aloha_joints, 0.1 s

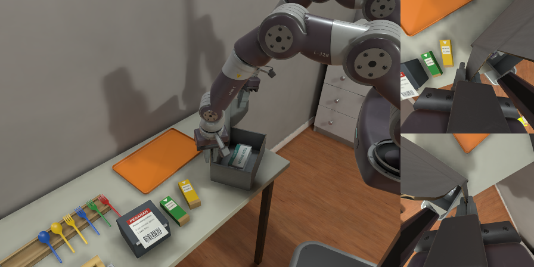R joints -2 47 16 83 21 27 -66, 548 -135 193, 15 16 -98, 76 -65 1, 6. L joints 0 45 25 79 21 24 -69, 533 160 163, 13 -15 -98, -76 -65 -1, 13. Torso joints 825. Base. Camera 201 768 796, 41 -68 -61, -88 -48 -5
[0.008, 0.793, 0.440, 1.381, 0.373, 0.417, -1.208, 0.14, -0.037, 0.816, 0.285, 1.446, 0.364, 0.463, -1.147, 0.06, 0.825, 0.000, 0.000, 0.000]

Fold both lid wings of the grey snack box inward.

[-0.037, 0.763, 0.440, 1.459, 0.280, 0.320, -0.925, 0.14, -0.066, 0.787, 0.296, 1.502, 0.329, 0.385, -0.949, 0.06, 0.825, 0.000, 0.000, 0.000]
